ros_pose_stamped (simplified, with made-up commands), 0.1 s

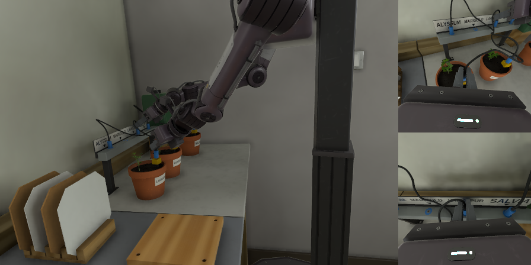R 640 79 990, 79 30 -53, 36 -93 0, 6. L 394 273 965, 83 -19 -52, -22 -98 0, 6. Base. Camera -110 897 1165, 47 -86 -21, -88 -46 -8
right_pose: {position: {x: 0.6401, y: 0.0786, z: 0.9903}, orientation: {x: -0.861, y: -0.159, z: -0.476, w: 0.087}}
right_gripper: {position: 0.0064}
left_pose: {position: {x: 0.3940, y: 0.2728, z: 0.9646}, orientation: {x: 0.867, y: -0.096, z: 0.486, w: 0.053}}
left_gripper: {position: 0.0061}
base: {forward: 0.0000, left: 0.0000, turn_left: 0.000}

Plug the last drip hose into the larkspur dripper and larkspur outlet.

right_pose: {position: {x: 0.6376, y: 0.0741, z: 0.9614}, orientation: {x: -0.879, y: -0.162, z: -0.442, w: 0.074}}
right_gripper: {position: 0.0005}
left_pose: {position: {x: 0.3909, y: 0.2730, z: 0.9397}, orientation: {x: 0.885, y: -0.101, z: 0.451, w: 0.052}}
left_gripper: {position: 0.0004}
base: {forward: 0.0000, left: -0.0001, turn_left: -0.001}
